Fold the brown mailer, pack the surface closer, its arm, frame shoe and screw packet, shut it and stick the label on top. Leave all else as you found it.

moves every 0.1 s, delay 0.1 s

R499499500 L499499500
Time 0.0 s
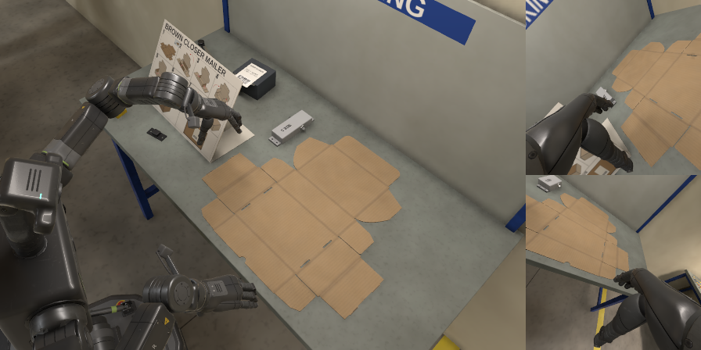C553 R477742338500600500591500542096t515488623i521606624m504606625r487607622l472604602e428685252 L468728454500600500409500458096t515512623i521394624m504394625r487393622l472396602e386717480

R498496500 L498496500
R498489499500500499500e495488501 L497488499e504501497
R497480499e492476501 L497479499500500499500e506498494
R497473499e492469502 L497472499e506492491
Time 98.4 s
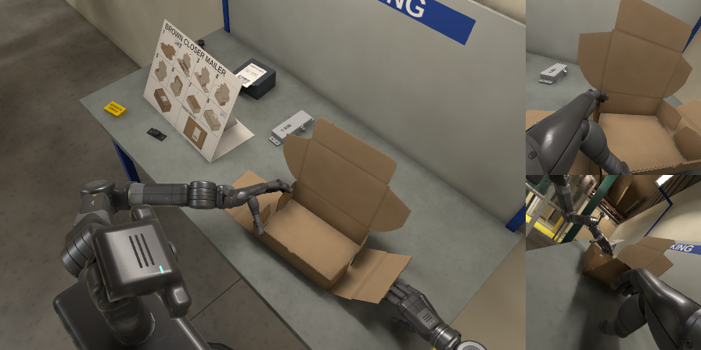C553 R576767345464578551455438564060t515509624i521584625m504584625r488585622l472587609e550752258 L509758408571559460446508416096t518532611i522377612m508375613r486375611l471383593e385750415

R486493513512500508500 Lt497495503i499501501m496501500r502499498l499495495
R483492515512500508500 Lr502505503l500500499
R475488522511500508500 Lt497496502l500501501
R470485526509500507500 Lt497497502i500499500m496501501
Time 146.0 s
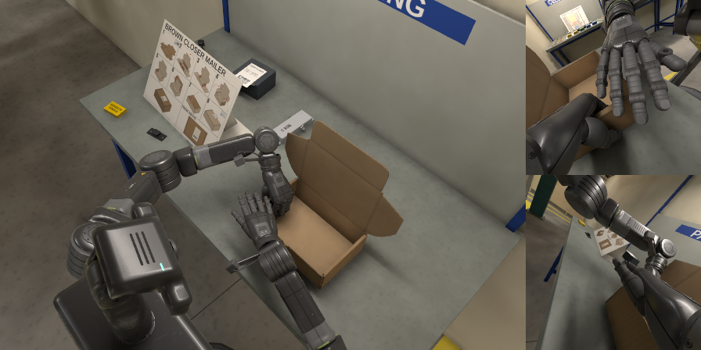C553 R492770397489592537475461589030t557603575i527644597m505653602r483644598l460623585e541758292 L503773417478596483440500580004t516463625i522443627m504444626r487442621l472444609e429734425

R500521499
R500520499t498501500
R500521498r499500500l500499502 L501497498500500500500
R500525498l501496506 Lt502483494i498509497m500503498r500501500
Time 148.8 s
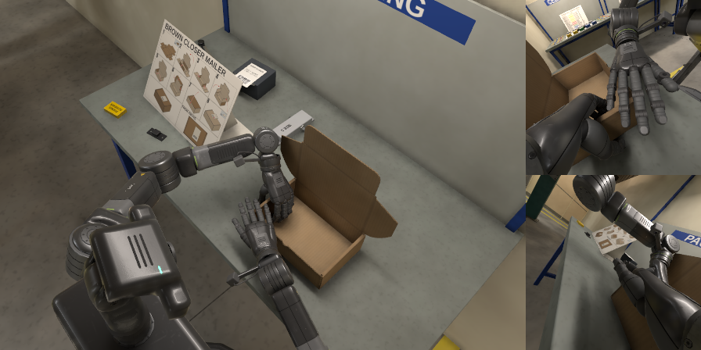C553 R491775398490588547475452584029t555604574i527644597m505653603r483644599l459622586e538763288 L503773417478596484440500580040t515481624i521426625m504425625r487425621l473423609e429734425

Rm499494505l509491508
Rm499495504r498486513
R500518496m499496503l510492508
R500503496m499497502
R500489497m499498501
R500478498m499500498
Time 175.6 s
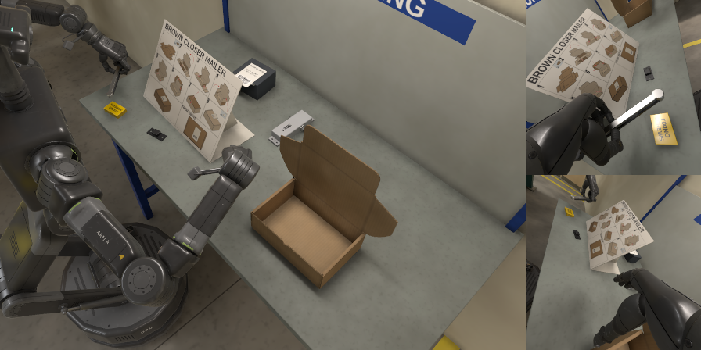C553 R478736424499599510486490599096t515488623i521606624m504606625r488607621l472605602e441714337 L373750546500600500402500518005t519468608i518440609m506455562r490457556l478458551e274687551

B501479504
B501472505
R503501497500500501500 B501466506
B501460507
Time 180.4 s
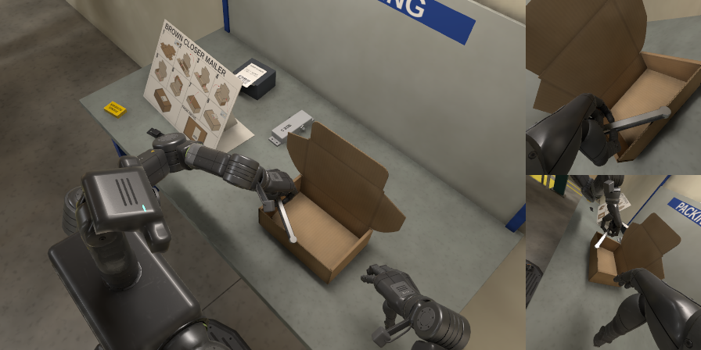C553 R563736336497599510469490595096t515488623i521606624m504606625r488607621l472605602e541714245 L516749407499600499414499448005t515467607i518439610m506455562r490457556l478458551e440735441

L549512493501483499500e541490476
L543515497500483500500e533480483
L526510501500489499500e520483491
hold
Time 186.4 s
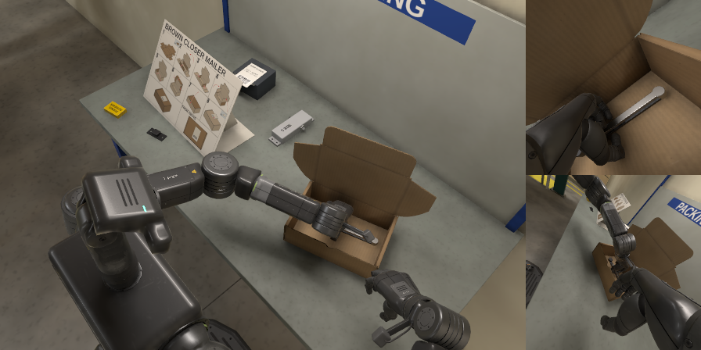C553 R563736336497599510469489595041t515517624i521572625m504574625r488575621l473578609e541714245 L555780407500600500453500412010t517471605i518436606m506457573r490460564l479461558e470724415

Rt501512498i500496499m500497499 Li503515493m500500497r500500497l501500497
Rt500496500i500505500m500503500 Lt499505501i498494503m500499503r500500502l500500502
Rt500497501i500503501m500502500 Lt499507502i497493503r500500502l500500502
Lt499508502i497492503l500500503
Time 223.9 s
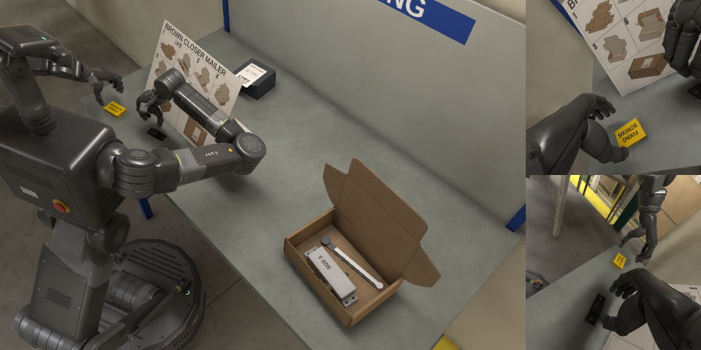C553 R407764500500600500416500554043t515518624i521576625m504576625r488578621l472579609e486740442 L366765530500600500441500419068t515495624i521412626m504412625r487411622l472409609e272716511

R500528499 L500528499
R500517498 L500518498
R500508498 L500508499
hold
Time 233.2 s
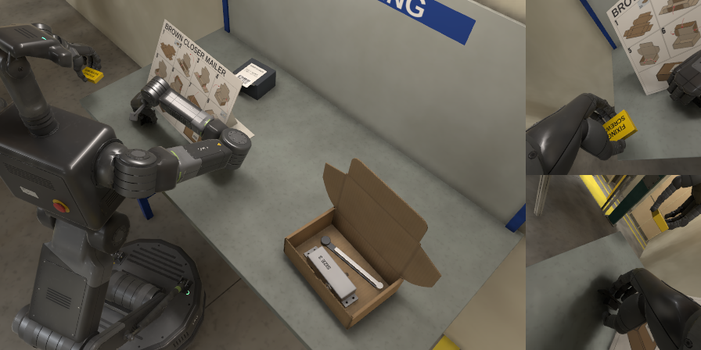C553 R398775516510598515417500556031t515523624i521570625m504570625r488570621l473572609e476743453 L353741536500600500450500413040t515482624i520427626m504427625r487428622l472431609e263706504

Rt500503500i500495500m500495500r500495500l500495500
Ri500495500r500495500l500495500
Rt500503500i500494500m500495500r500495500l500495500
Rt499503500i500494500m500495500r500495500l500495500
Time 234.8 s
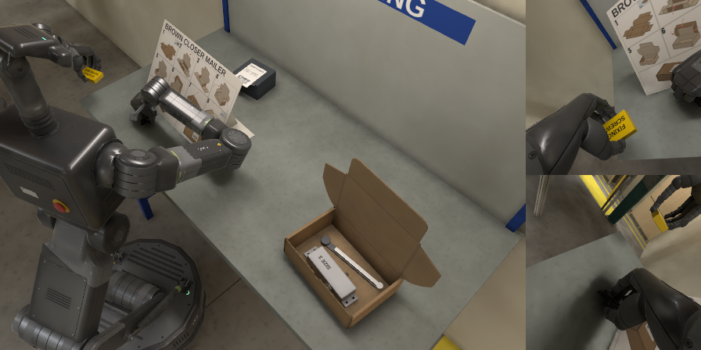C553 R398775516510598515417500556012t516531624i520558626m504557625r487554622l472554609e476743453 L353741536500600500450500413040t515482624i520427626m504427625r487428622l472431609e263706504

hold
R501499499
R501495499
R501488499
R500477499
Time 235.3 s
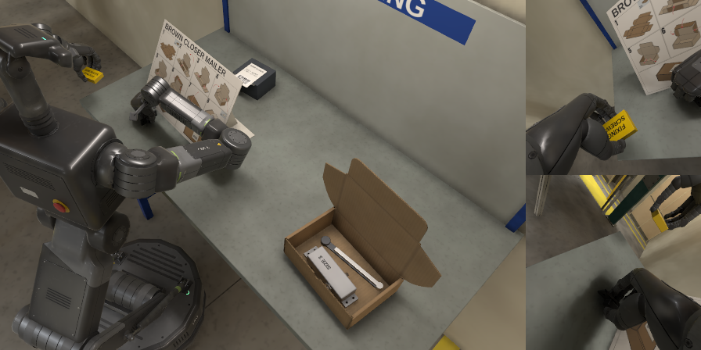C553 R398774516510598515417500556012t516531624i520559626m504557625r487554622l472554609e476742453 L353741536500600500450500413040t515482624i520427626m504427625r487428622l472431609e263706504

R500470499
R500477499
Rt499520493i500485494
hold
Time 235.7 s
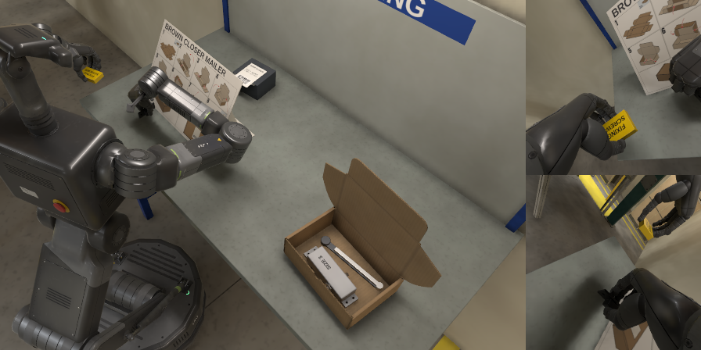C553 R398765516510598515417500556012t516531624i520559626m504557625r487554622l472554609e477738456 L353741536500600500450500413040t515482624i520427626m504427625r487428622l472431609e263706504

hold
R501477499
R501455499
R500444499
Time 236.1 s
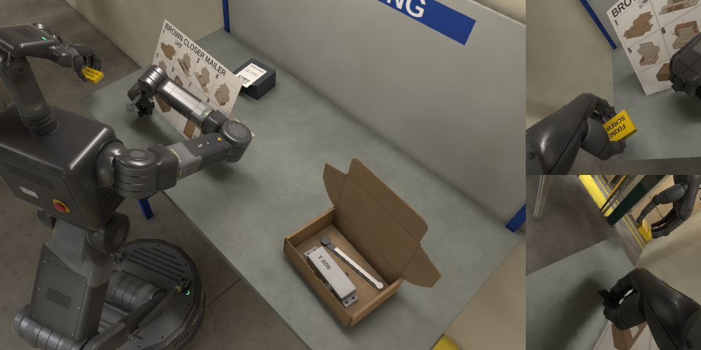C553 R398759517510598515417500556012t516531624i520558626m504557625r487554622l472554609e477734458 L353741536500600500450500413040t515482624i520427626m504427625r487428622l472431609e263706504

R500448499t498520494e499468514
R500466499
hold
hold
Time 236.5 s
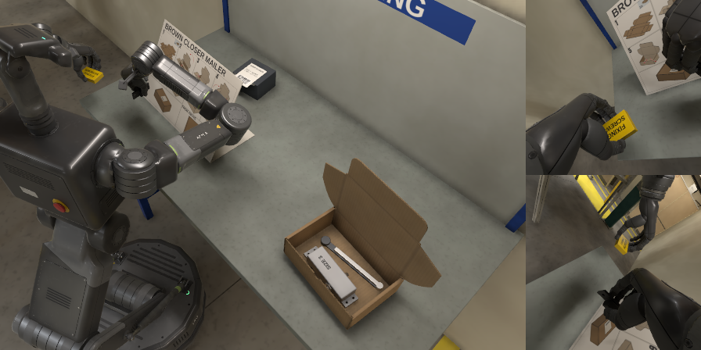C553 R398743517510598515417500556012t515530624i520558626m504557625r487554622l472554609e476725462 L353741536500600500450500413040t515482624i520427626m504427625r487428622l472431609e263706504

hold
hold
hold
B499498498
B494490494
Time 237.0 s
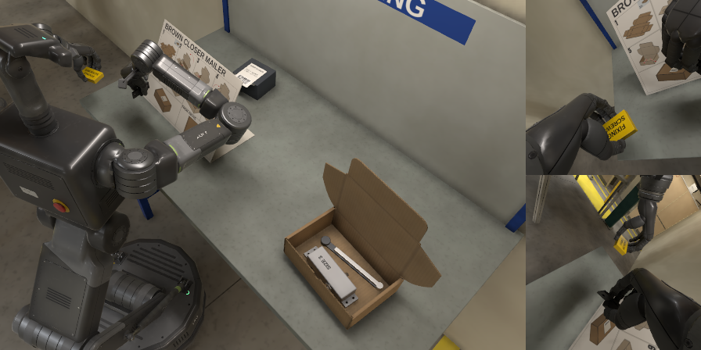C553 R398743517510598515417500556012t515530624i520558626m504557625r487554622l472554609e477725461 L353741536500600500450500413040t515482624i520427626m504427625r487428622l472431609e264706504

B488480488
B482470481
R504497494 B476461475
B472454471
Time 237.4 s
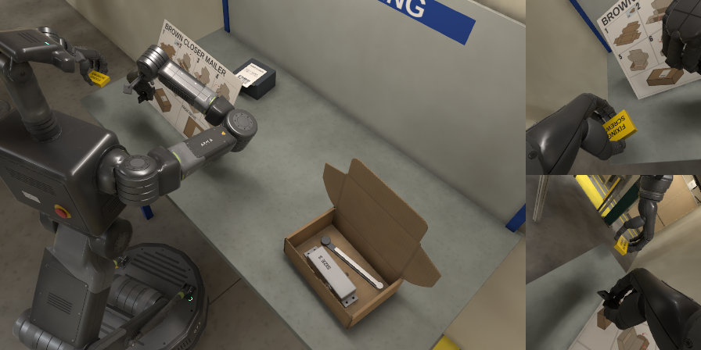C553 R409743506511598514420500559012t515530624i520558626m504557625r487554622l472554609e487725443 L365741528500600500446500416040t515482624i520427626m504427625r487428622l472431609e277706499

B469449468
Ri500487495r501496498 B466446466
B465445465
B467447466
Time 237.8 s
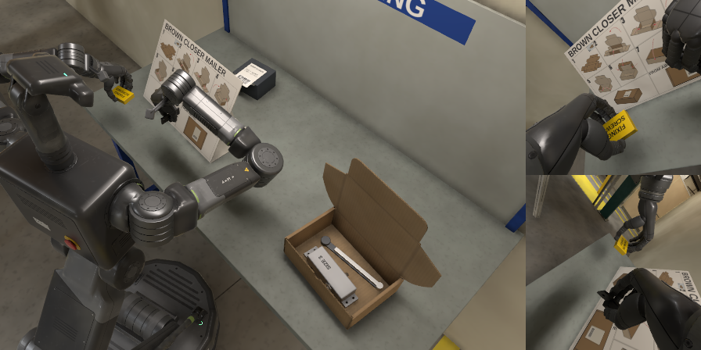C553 R432743479512598513426500567012t515530624i521558626m504557625r487555622l472554609e504725409 L390741505500600500438500421040t515482624i520427626m504427625r487428622l472431609e300706485

B470450469
B472455472
B477462476
B482471481
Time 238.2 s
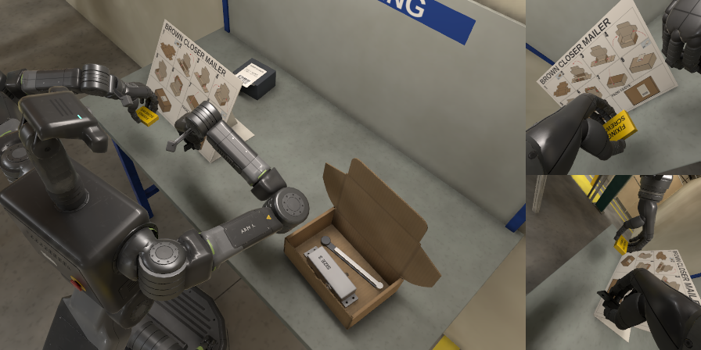C553 R451743453513598512432500574012t515530624i522558626m504557625r487555622l472554609e515725379 L412741482500600500431500427040t515482624i520427626m504427625r487428622l472431609e319706471

B488481488
B495491494
B498493496
R500500503499500500500 B497487492
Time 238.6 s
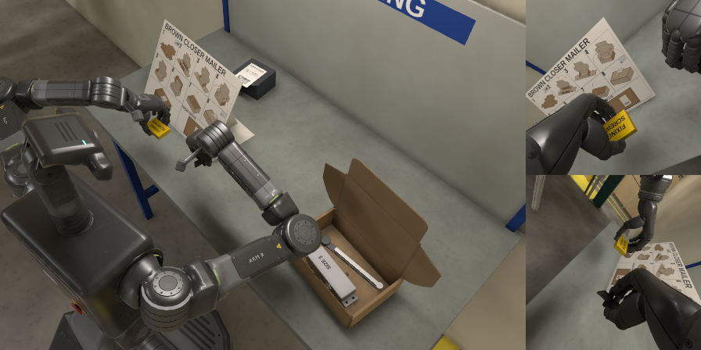C553 R457742443513598512435499576012t515530624i522558626m504557625r487555622l472554609e518725370 L419741474500600500429500430040t515482624i520427626m504427625r487428622l472431609e324706467

B494475485
B490463479
B487453473
R502498495 B485446469
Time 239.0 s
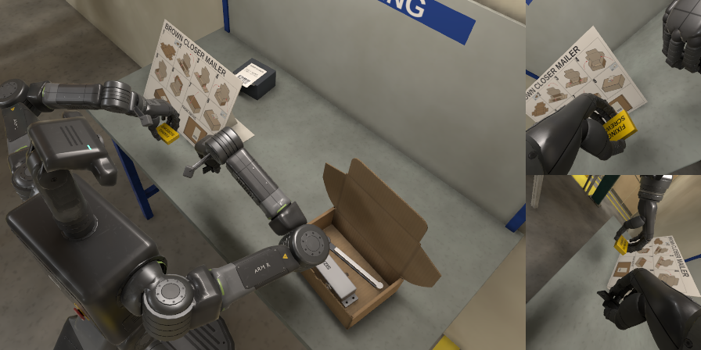C553 R469743431514599510439501579012t515530624i522558626m504557625r487555622l472554609e528725349 L432742464500600499426500433040t515482624i520427626m504427625r487428622l472431609e341706460

B484441467
B483439465
B482438464
B483440465
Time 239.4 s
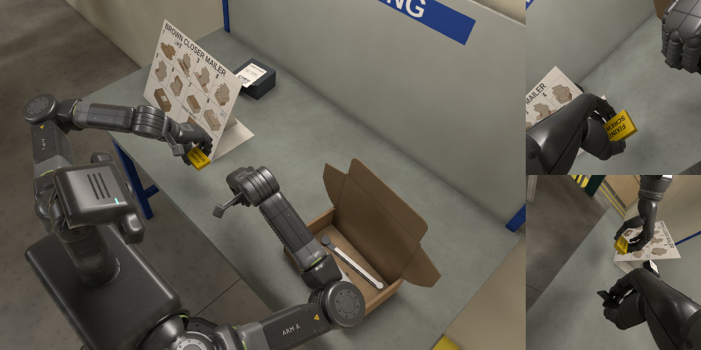C553 R492743401515599509447500585012t515530624i522558626m504557625r487555622l472554609e542725315 L458741438500600500419500441040t515482624i520427626m504427625r487428622l472431609e367706443

B484444467
B486451471
B488458476
B492469482
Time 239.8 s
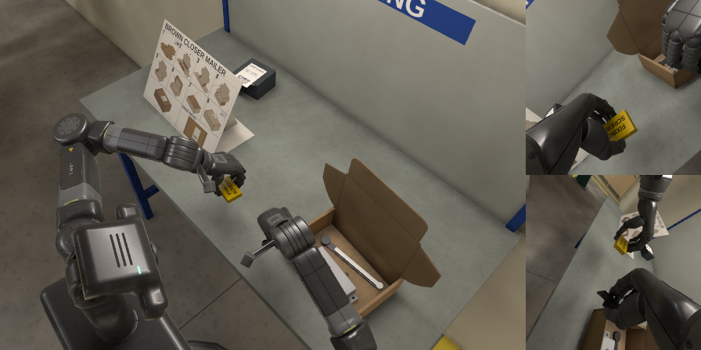C553 R509743372515599508455500589012t515530624i522558626m504557625r487555622l472554609e550725284 L480741412500600500414500449040t515482624i520427626m504427625r487428622l472431609e387706427

B495479488
B498491495
hold
hold
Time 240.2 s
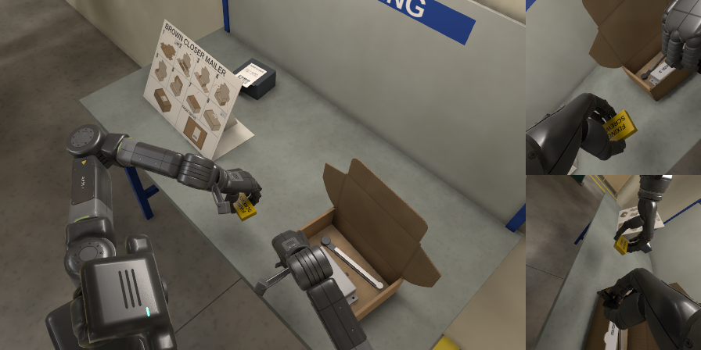C553 R514743363515599508458500591012t515530624i522558626m504557625r487555622l472554609e552725276 L486741403500600500412500452040t515482624i520427626m504427625r487428622l472431609e392706423

R519501499500498500500 B500500500
R541502495500495500500
R554502492500494500500
R552502493500494500500
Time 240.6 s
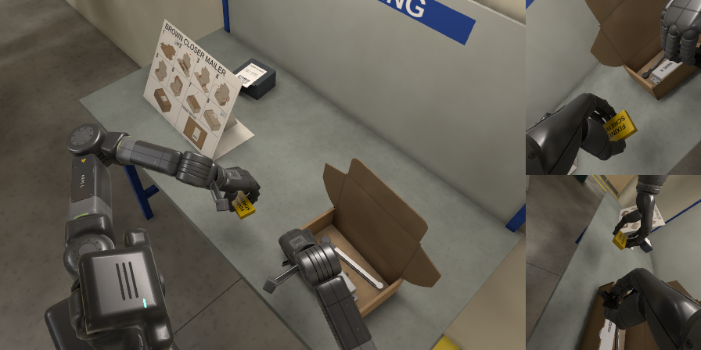C553 R524744363515599508454500589012t515530624i522558626m504557625r487555622l472554609e554725270 L485741404500600500412500452040t515482624i520427626m504427625r487428622l472431609e392706423

R549503496500495500500
R547505497500495500500
R538517497500495499500
R527531497
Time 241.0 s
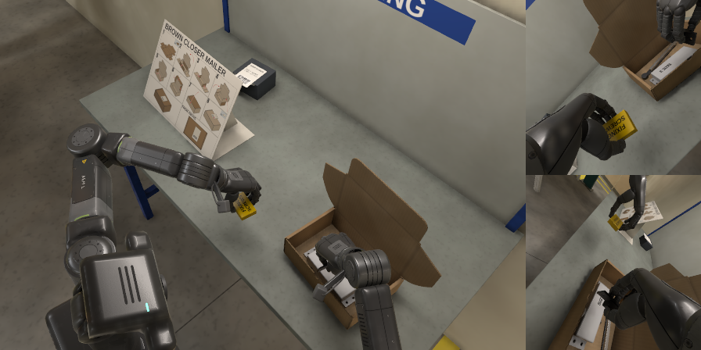C553 R545746361514599509447500585012t515530624i522558626m504557625r487555622l472554609e554726266 L486741404500600500412500452040t515482624i520427626m504427625r487428622l472431609e392706423

R514542497
R505544498501500500500
R500533499
R499520499
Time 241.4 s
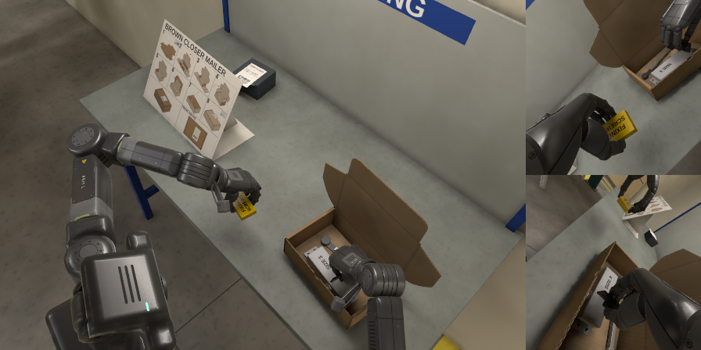C553 R550763361514599509446500584012t515530624i522558626m504557625r487555622l472554609e552735263 L486741404500600500412500452040t515482624i520427626m504427625r487428622l472431609e392706423

R499508499
hold
Rt499522492i499488496m500497499
hold
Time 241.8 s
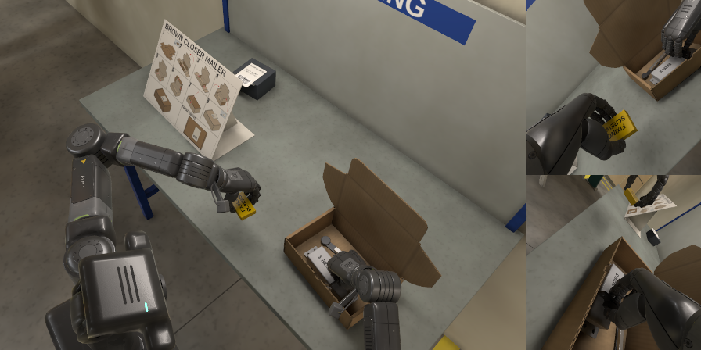C553 R550766361515598510446500584012t515530624i521557626m504557624r487554621l472554609e552736263 L485741404500600500412500452040t515482624i520427626m504427625r487428622l472431609e392706423

hold
R500502498t499511497i499494498m500498499r501498499
Rt500500501i500500499m500499500r500499500
Rt500499500i500501500m500501500r500501500l500501500
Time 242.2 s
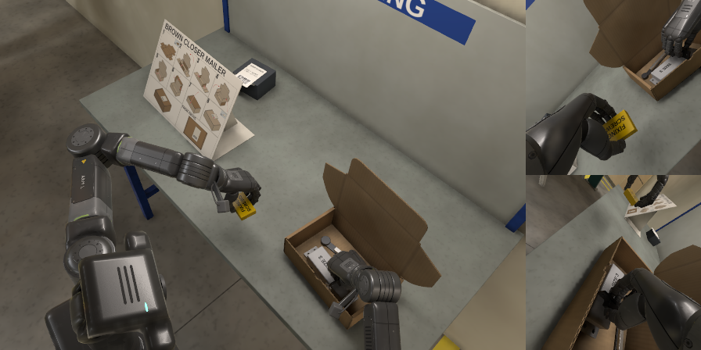C553 R550766361515598510446500584013t515530624i521558626m504557625r488555622l472554609e552736263 L485741404500600500412500452040t515482624i520427626m504427625r487428622l472431609e392706423

Rt500499500i500502500m500502500r500502500l500502500
Rt500499499i500503500m500503500r500503500l500503500
Rt500498499i500504500m500503500r500503500l500504500
Rt500493499i500513500m500510500r500509500l500509500
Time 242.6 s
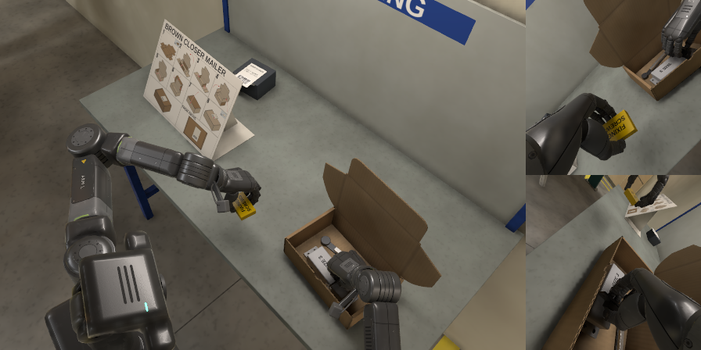C553 R550766361515598510446500584017t515527625i521559625m504559625r487557622l472556609e552736263 L485741404500600500412500452040t515482624i520427626m504427625r487428622l472431609e392706423

Rt500489500i500520500m500515501r500514500l500518500
Ri500524499m500515500r500518500l499515501
Rt500495500i500520499m500509500r500511500l500514500
Ri500513499m500504500r500507500l501508500
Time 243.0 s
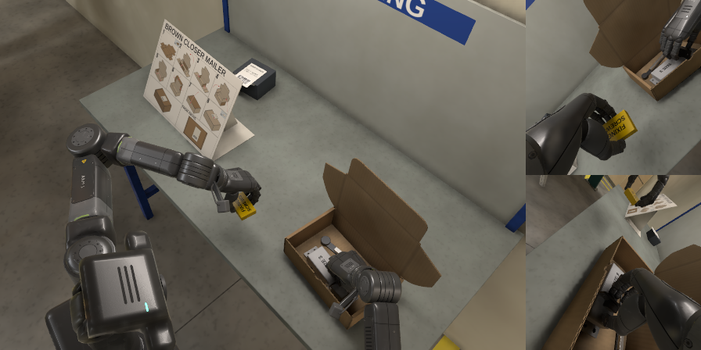C553 R550766361515598510446500584045t515517624i521579624m504575625r487573622l471573610e552736263 L486741404500600500412500452040t515482624i520427626m504427625r487428622l472431609e392706423

Ri500506500
Rt500501500i500501500
Rt501503500i500501501
Rt501511499i500493501m500498499
Rt502518497i500488501m500495499
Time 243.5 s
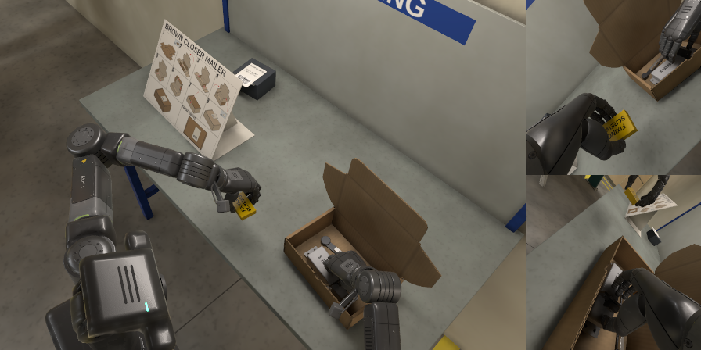C553 R550767361515598509446500584049t515518624i521587624m504577625r487577622l473579609e552736263 L486741404500600500412500452040t515482624i520427626m504427625r487428622l472431609e392706423

R500495499t502520496i500486500m500494499 L511500493
R500486499t499491502i500493501m500502501 L531501484500498500500
R500470499t499485503 L548503477500497500500
R501456499500499500500i500502501e507476506 L553503474501497500500t499477495i501512498r500503499
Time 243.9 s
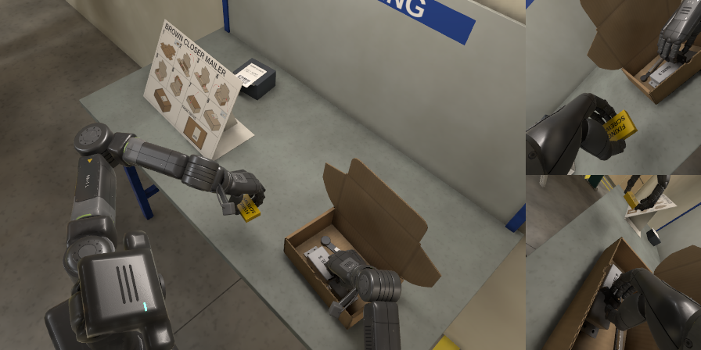C553 R549763361515598509446500584031t516528623i521575625m504574625r487577622l473579609e553733264 L493742400500600499413500450040t515482624i520427626m504427625r487428622l472431609e407708425

R503449496499501502500i500501500 L553503474501497500500
R506450491499505504500 L551502474500497500500
R511462485499509507500 L551503474500497499500e560500488
R516478480498512510500 L551503474500497499500e558498483
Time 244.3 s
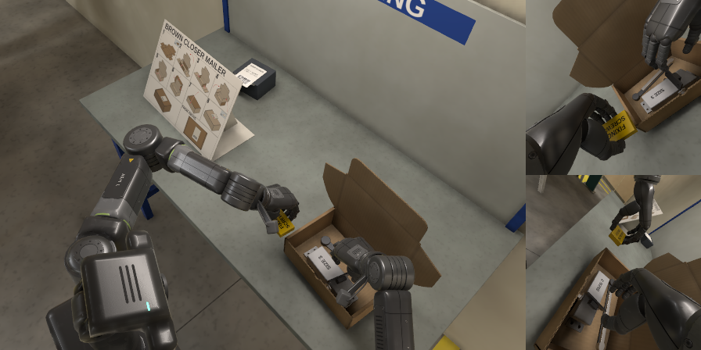C553 R551744359511599508449499586044t515517625i521576626m504577625r487577622l473580609e555724264 L516744390499600499415499447040t514482624i522427626m504427625r487428622l472431609e435709422

R520489478497514512500 L552503474501497499500
R521493477497514512500 L552502475501497499500
R520494477498514512500 L540502481
R519494477498514512500 L519501490500499499500
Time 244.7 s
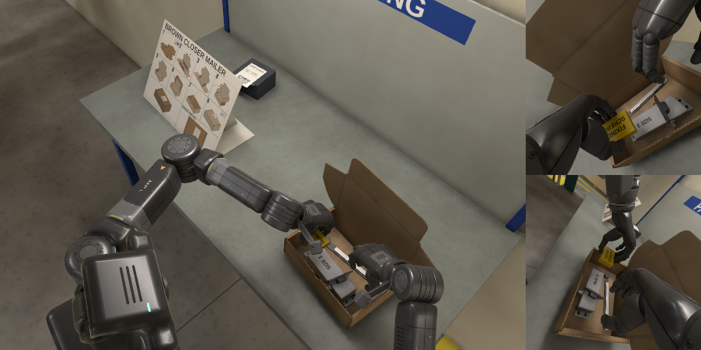C553 R559739350496600504467495594044t515517625i521577626m504577625r487577622l473580609e556723256 L537745379500600500418500443040t514482624i522427626m504427625r487428622l472431609e456709413

R519494478497514512500 L503499498
R518494478497514512500 Lt501477495r500503499
R519494478497514512500
R520494477497515512500
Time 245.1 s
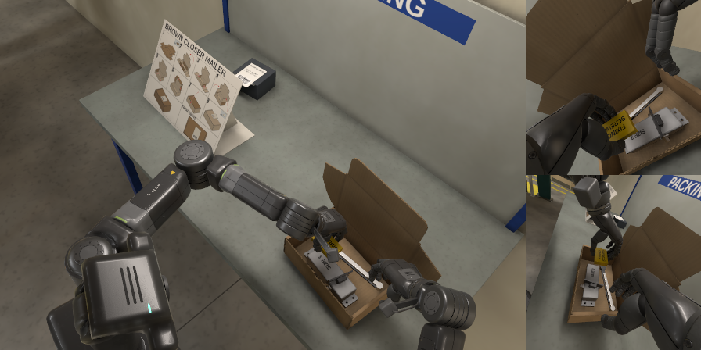C553 R567737340479598503488494599044t515517625i521577626m504577625r487577622l473580609e556723249 L540746378500600500418500443040t514482624i522427626m504427625r487427622l472431609e457709412

R520494478497515512500e500494483
R520495479498514511500
R519494482499514511500
R519495487500515511500
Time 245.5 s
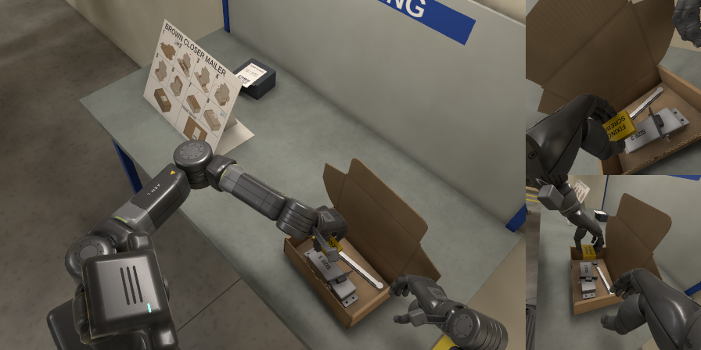C553 R575735331463593506510497599044t515517625i521577626m504577625r487577622l473580609e556721243 L540746378500600500418500443040t515482624i522427626m504427625r487427622l472431609e457709412

R519495494502516510500
R519495500504516509500
R518496503505516509500
R518496504505516509500
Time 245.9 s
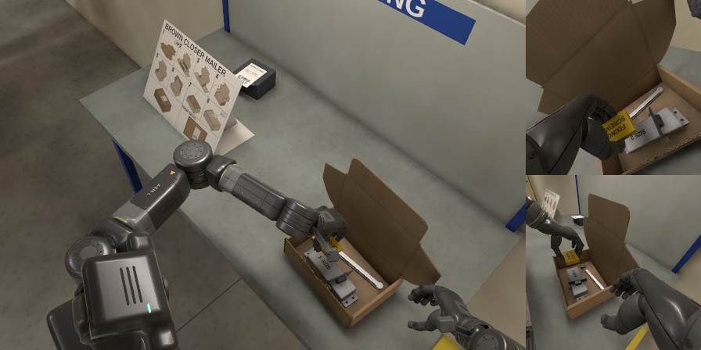C553 R583733330453586519533497594044t515517625i521577626m504577625r487577622l473580609e556722240 L540746378500600500418500443040t515482624i522427626m504427625r487427622l472431609e457709412

R518496505505516508500
R518495505505516508500 Lt502477495i499512497
R517496505505516508500
R517496505505516508500
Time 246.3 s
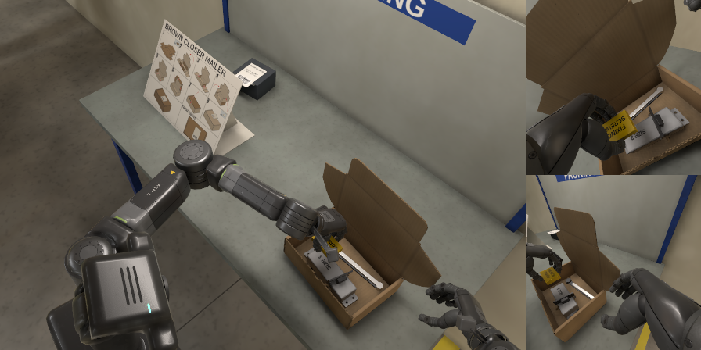C553 R591731332449578537554496584044t515517625i521577626m504577625r487577622l473580609e555724239 L540746378500600500418500443040t515482624i521427626m504427625r487428621l472431609e457709412

R517496505506516508500
R517496505506516508500
R517496506505517508500
R517496506505517508500
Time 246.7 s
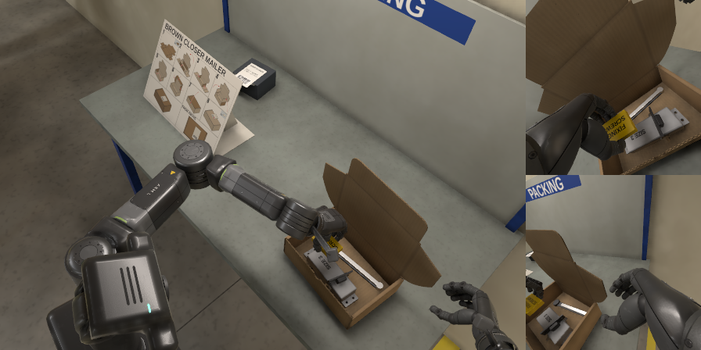C553 R599730335450568554572497569044t515517625i521577626m504577625r487577622l473580609e555726239 L540746378500600500418500443040t515482624i521427626m504427625r487428621l472431609e457709412

R512496504504513506500
R505497502502506503500
hold
hold
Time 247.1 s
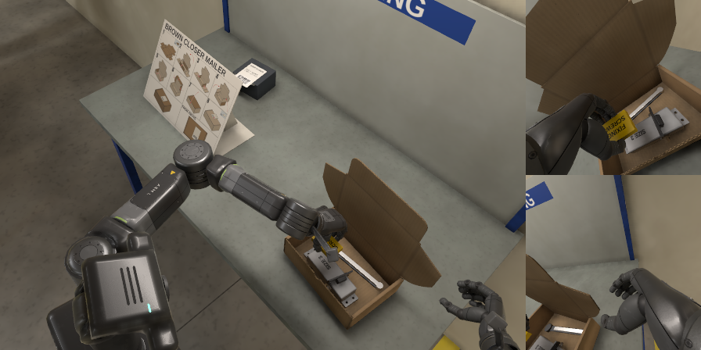C553 R604729337454562564582500558044t515517625i521577626m504577625r487577622l473580609e555726238 L540746378500600500418500443040t515482624i521427626m504427625r487428621l472431609e457709412

hold
hold
hold
R497498500 L497499501
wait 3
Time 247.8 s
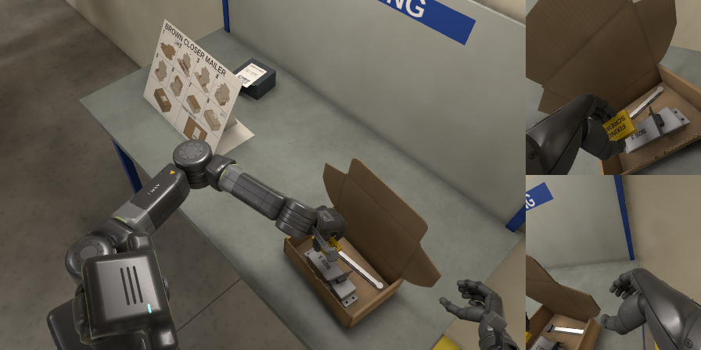C553 R604729337454562564581500558044t515517625i521577626m504577625r487577622l473580609e555726238 L540746378500600500418500443040t515482624i521427626m504427625r487428621l472431609e456709412

L498516500
L498534500
R498499501 L498544501e496522500
L499541501e497518499
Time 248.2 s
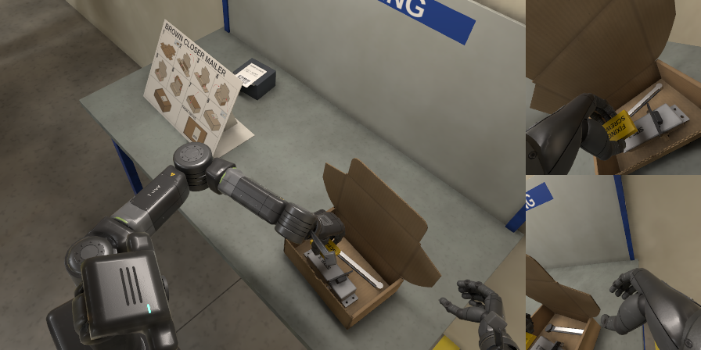C553 R604729337454562564581500558044t515517625i521577626m504577625r487577622l473580609e555726238 L540755378500600500418500443040t515482624i521427626m504427625r487428621l472431609e456715412

L498530501r501502500
L498519500
L498508500500500500500
hold
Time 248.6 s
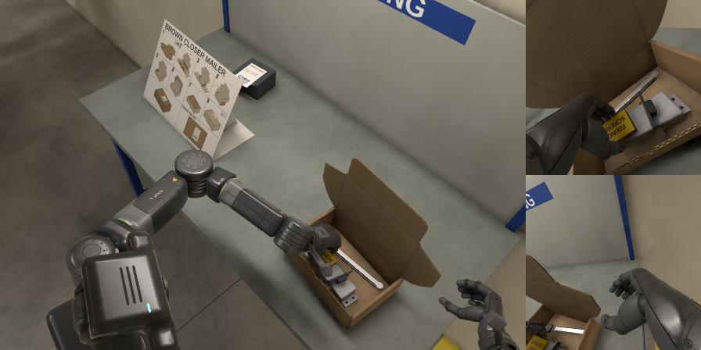C553 R604729337454562564581500558044t515517625i521577626m504577625r487577622l473580609e554726238 L539767378500600500418500443040t515482624i521427626m504427625r488428622l472431609e455719412

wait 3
Lt500488498i500506499m500504499r500501500
Lt500499500i500500501m500501500r500499500
Lt500501500i500499500m500499500l500499500
Lt500502500i500499500m500498500r500498500l500498500
Lt500502500i500498499m500497500r500498500l500497500
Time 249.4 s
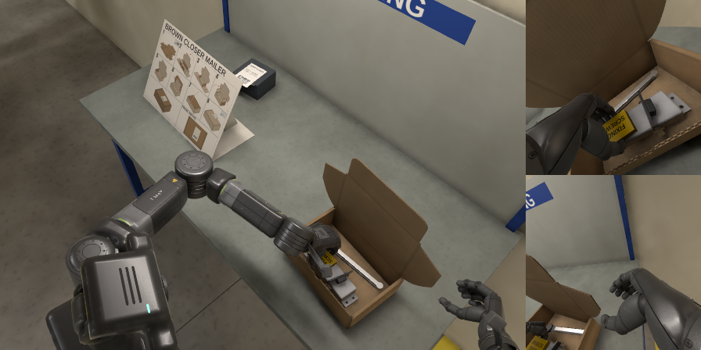C553 R604729337454562564581500558044t515517625i521577626m504577625r487577622l473580609e554726238 L539767378500600500418500443044t515485624i521425626m504426625r488426622l472430609e455719412

Lt500502500i500497500m500496500r500497500l500496500
L499500500t500506500i500492500m500490501r500491500l501490500
Lt500504500m500489501r500492500l500487500
Lm500495501
hold
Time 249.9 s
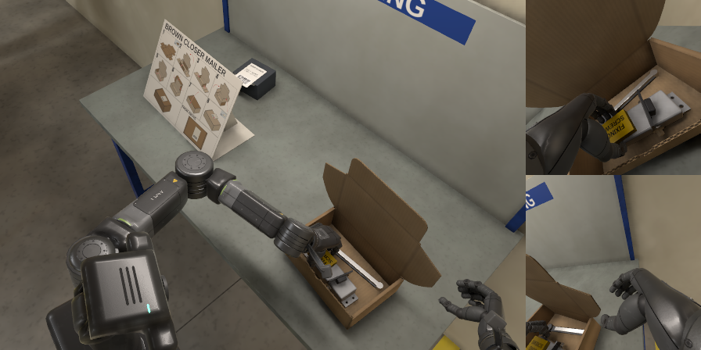C553 R604729337454562564581500558044t515517625i521577626m504577625r487577622l473580609e554726238 L540767378500600500418500443057t515489625i521418626m504416626r487418622l472418609e455719412

Lm500502500
Ll501499500
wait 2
L499494500t500499500
L499484500
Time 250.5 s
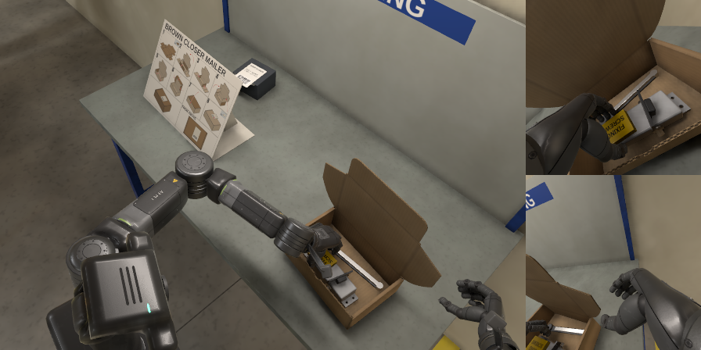C553 R604729337454562564581500558044t515517625i521577626m504577625r487577622l473580609e554726238 L540766378500600500418500443057t515489624i521417626m504418626r487417622l473415609e455719412

L499470500
L498456501
L493451507498500498500e493476507
L485454518494500496500e477480515
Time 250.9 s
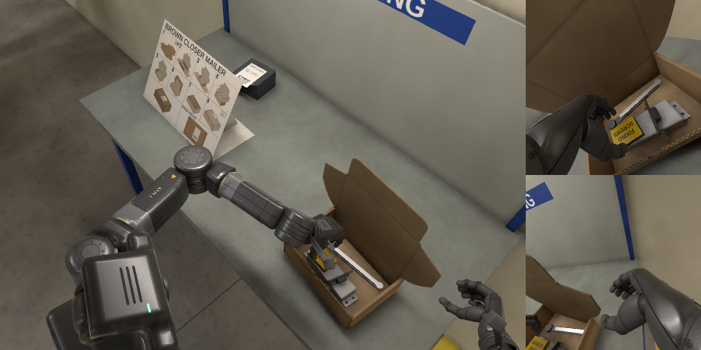C553 R604729337454562564581500558044t515517625i521577626m504577625r487577622l473580609e554726238 L539751379501600499418501443056t515489624i521417626m504418626r487417622l473415609e454712413

L477465530490500493500e458492522
L470477539486500491500e442503524
L466484545485500490500
L466487546484500489500
